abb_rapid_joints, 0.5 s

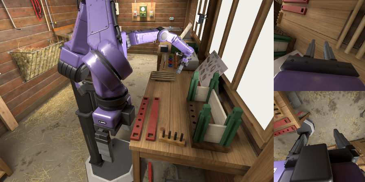R joints 158 -13 -49 115 48 -73 -38, 366 -459 328, 0 0 -100, 0 -100 0, 94. L joints 103 39 -15 45 65 -119 7, 444 505 113, -25 -65 -72, -36 75 -56, 30. Torso joints 834. Base. Camera 505 -679 638, -30 80 -53, 94 34 -2
T_ROB_R: MoveAbsJ [158.4,-12.9,-48.5,115.2,48.3,-73.2,-38.3], vmax, fine, tool0;
T_ROB_R: g_MoveTo 94.0;
T_ROB_L: MoveAbsJ [102.7,39.0,-15.2,45.2,64.9,-119.4,6.5], vmax, fine, tool0;
T_ROB_L: g_MoveTo 29.9;
Set_torso [833.6];
Set_base [0.0,0.0,0.0];

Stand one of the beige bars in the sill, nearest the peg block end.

T_ROB_R: MoveAbsJ [158.3,-12.9,-48.5,115.3,48.3,-73.0,-38.5], vmax, fine, tool0;
T_ROB_L: MoveAbsJ [101.8,28.3,-36.4,55.4,45.3,-97.2,-10.8], vmax, fine, tool0;
Set_torso [834.7];
